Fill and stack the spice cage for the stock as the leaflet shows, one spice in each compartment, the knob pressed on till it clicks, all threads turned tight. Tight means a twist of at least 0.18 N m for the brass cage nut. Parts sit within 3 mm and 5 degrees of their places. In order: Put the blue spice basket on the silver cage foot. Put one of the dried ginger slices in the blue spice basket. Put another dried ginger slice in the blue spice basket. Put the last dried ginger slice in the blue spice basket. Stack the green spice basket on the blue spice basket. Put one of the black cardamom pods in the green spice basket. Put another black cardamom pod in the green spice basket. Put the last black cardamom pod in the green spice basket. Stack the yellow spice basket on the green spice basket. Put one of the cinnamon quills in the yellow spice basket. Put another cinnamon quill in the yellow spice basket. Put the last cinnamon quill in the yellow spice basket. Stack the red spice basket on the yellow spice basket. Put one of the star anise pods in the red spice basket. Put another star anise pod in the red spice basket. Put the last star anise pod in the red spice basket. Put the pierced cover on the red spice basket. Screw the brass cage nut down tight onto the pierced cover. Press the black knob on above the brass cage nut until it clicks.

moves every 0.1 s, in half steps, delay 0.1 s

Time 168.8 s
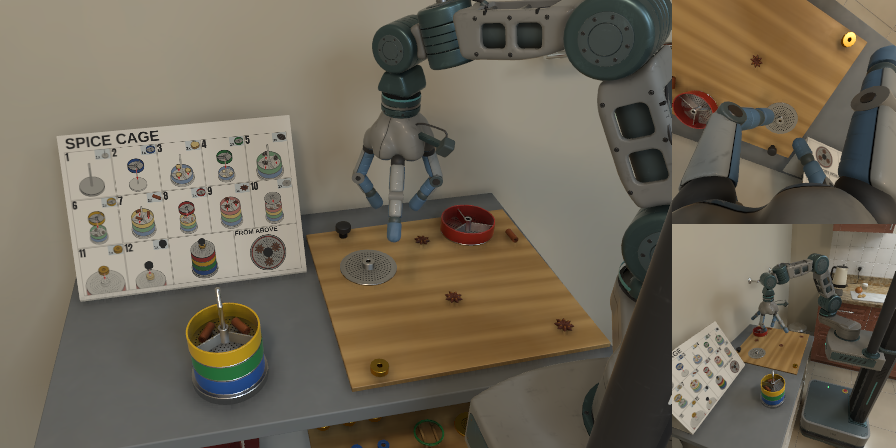C534 R528637469500600500401500517042t500469658i624500638m500530657r376500639e583554425

R587532556500540500500
R587534554501540498500e539512517
R587534554501540498500
R587536554502540501500
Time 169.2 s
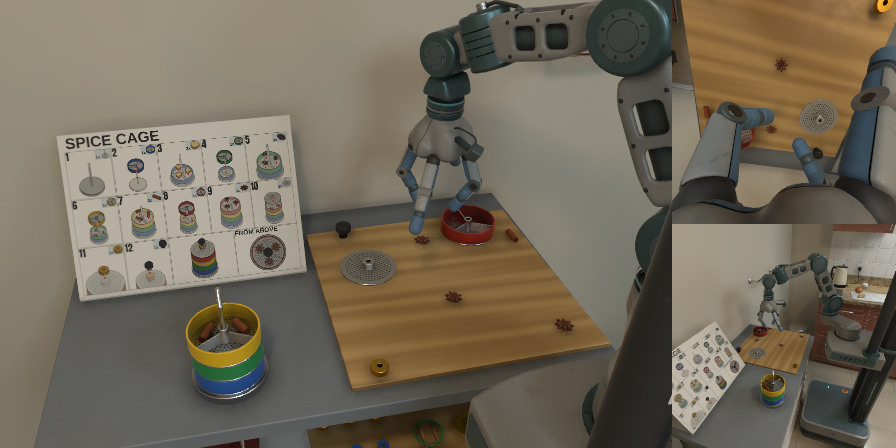C534 R544644479500600499410500543042t500469658i624500638m500530657r376500639e589555428

R585538554500542500500
R585540554497542501500
R585542554496542505500
R583546553495544509500
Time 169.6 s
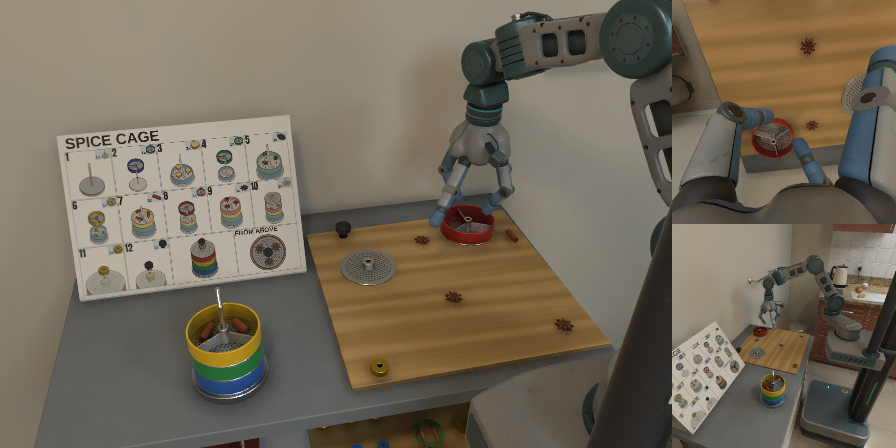C534 R565653492499600498430500571042t500469658i624500638m500530657r376500639e597559436

R582548551494546511500
R577552547495546509500
R568554542498546506500
R547550530499542502500
